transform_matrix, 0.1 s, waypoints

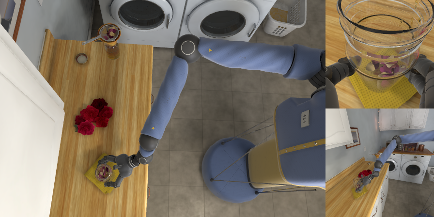R 981 153 83, 74 28 -62, 35 -94 -2, 76, tips 0 -48 176, 15 48 178, -15 51 178. Camera 795 265 1476, -6 -32 -94, -100 -2 8
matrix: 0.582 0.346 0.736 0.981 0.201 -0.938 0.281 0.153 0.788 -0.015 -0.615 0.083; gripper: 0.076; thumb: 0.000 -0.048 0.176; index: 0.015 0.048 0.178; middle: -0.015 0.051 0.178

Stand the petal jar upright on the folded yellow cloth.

matrix: 0.582 0.345 0.736 0.981 0.200 -0.938 0.282 0.152 0.788 -0.017 -0.615 0.083; gripper: 0.063; thumb: 0.000 -0.049 0.176; middle: -0.015 0.052 0.178
